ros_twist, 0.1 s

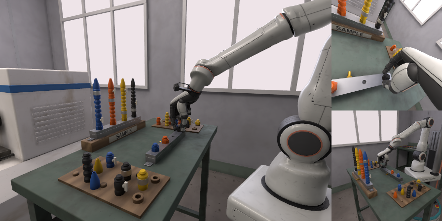R 508 62 871, 1 0 -100, 97 -25 1, 7, tips 14 45 176, 28 86 179, 10 63 100, -14 58 88, -31 57 79. Base. Camera -11 609 1108, 73 -65 -20, -66 -75 1

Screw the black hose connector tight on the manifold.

twist: {linear: {x: 0.000, y: 0.000, z: 0.000}, angular: {x: 0.00, y: 0.00, z: 0.00}}
gripper: {position: 0.000}
thumb: {thumb_x: -0.011, thumb_y: -0.008, thumb_z: -0.002}
index: {index_x: 0.000, index_y: 0.000, index_z: 0.000}
middle: {middle_x: 0.000, middle_y: 0.000, middle_z: 0.000}
ring: {ring_x: 0.000, ring_y: 0.000, ring_z: 0.000}
little: {little_x: 0.000, little_y: 0.000, little_z: 0.000}
cmd_vel: {linear: {x: 0.000, y: 0.000}, angular: {z: 0.00}}
